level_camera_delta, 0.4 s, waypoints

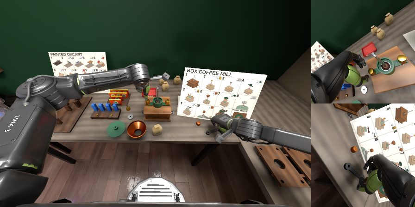R 350 528 305, 30 95 10, -33 0 95, 16, tips 18 25 107, 17 68 108, 6 44 74, -10 40 66, -21 39 60. L -55 401 440, 0 100 -1, 12 -1 -99, 30, tips 15 -25 124, 24 -70 125, 7 -70 125, -10 -40 66, -22 -39 59. Base. Head 0 47. Camera 557, 0 73 69, 100 0 0

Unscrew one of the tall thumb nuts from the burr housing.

R500500500500500500501t500501500i500500500m500500500r500500500l500500500 L504519503502500500501t500500500i500500500r500500500l501499499 B500500500
